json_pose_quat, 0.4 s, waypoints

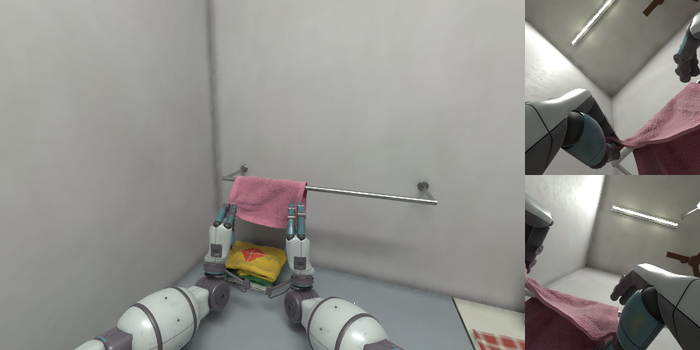R 996 30 1070, 85 9 52, -52 -5 86, 81, tips 21 8 153, 30 108 154, 6 112 154. L 994 230 1084, 90 -3 44, 44 0 -90, 0, tips 18 -44 154, 26 -62 154, 7 -60 154. Base. Head 9 14. Camera 240 14 1402, 96 15 -25, 15 -99 0
{"right": {"position": [0.996, 0.030, 1.070], "rotation": [0.586, 0.326, 0.366, 0.645], "gripper": 0.081, "thumb": [0.021, 0.008, 0.153], "index": [0.030, 0.108, 0.154], "middle": [0.006, 0.112, 0.154]}, "left": {"position": [0.994, 0.230, 1.084], "rotation": [0.595, -0.365, 0.383, -0.606], "gripper": 0.000, "thumb": [0.018, -0.044, 0.154], "index": [0.026, -0.062, 0.154], "middle": [0.007, -0.060, 0.154]}, "base": [0.000, 0.000, 0.000], "head": [0.152, 0.251]}

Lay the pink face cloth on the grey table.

{"right": {"position": [0.992, 0.032, 1.069], "rotation": [0.584, 0.329, 0.369, 0.643], "gripper": 0.068, "thumb": [0.021, 0.015, 0.153], "index": [0.030, 0.099, 0.154], "middle": [0.006, 0.104, 0.154]}, "left": {"thumb": [0.024, -0.071, 0.144], "index": [0.028, -0.045, 0.148], "middle": [0.007, -0.052, 0.150]}}
